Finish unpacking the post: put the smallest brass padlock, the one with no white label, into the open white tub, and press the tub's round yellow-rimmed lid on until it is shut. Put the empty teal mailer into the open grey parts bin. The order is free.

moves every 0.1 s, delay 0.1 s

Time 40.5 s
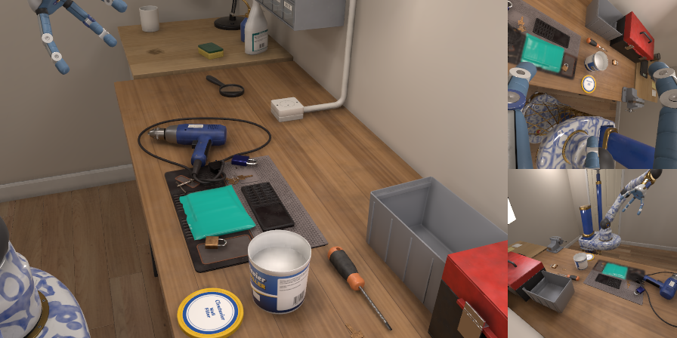C532 R430571473570567475501463407142t500418647i571541647m429541647e349555422

hold
R501502500t500506500i495497500m505497500
R502504500t500512500i490494500m510494500
R502504501t500511500i490494500m510494500
Rt500509499i491495499m509495499
Rt500506500i491495500m509495500
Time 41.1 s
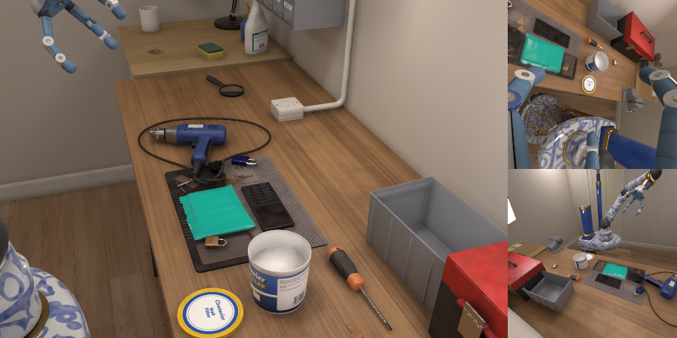C532 R431572473570567475501463407124t500430647i560535647m440535647e349555422

Rt500505500i490495500m510495500
Rt500506500i490494500m510494500
Rt500507500i490494500m510494500
R500501500t500508500i490494500m510494500
R501503502502498502500t500508500i490494500m510494500
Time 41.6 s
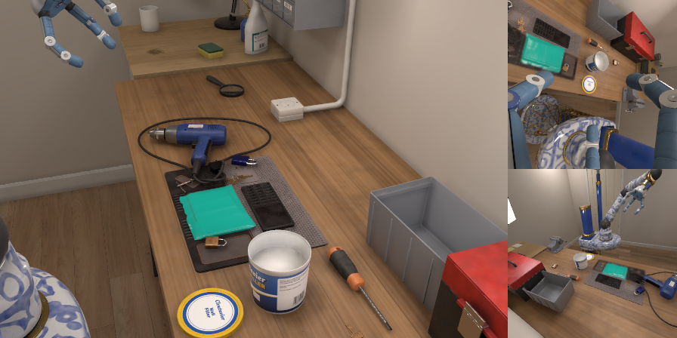C532 R431572473570567475501463407095t500440647i546526647m454526647e349555422

R502508505506495506500t500508500i490494500m510494500e503495492
R504514509510491510500t500508500i490494500m510494500e506491487
R503519515515488514500t500508500i489494500m511494500e509488482
R501522522520486518500t500511500i495497500m505497500e514484477
R500524528526486521500t500512500i495497500m505497500e519482474
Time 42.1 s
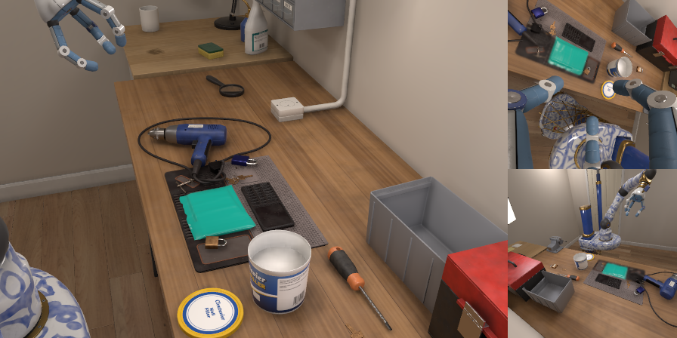C532 R431579479560580496519481404063t500453647i531518647m469518647e351552417

R498523533531487523500t500512500i497498500m503498500e524481471
R498519537536490525500t500503500i495497499m505497499e530481470
R501516538539495527500t500513496i481489492m519489492e536481472
R509515535539503528500t500504500i499500500m501500500e541482476
R521520529537513529500t500510498i492496497m508496497e546484481
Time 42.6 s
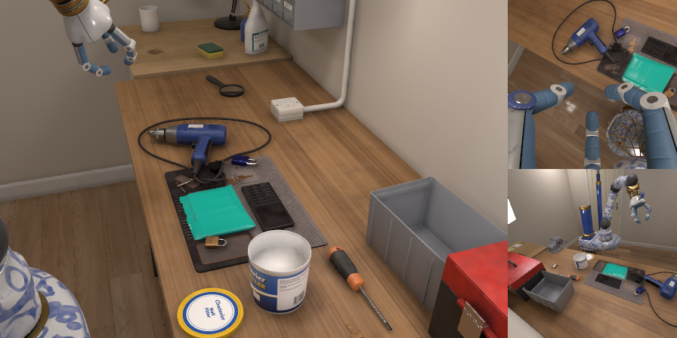C532 R430590499519582554528548417033t500470645i519511643m481511643e364542403

R535532519532522528500t500498501i509505503m491505503e550487487
R547552504522529523500t500498501e553490494
R550574489508529511500e553494503
R542583479491518491500e547498512
R530574477477502473500
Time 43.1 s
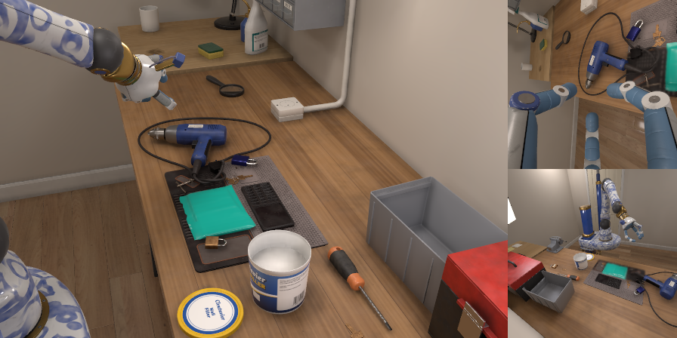C532 R450615503522563574477578441044t500469646i526515646m474515646e391536399

R521558479470489464500
R516546480467483462500
R512539478465481465500e517505524
R509532479465481468500e512506525
R507525480466482472500e509507524
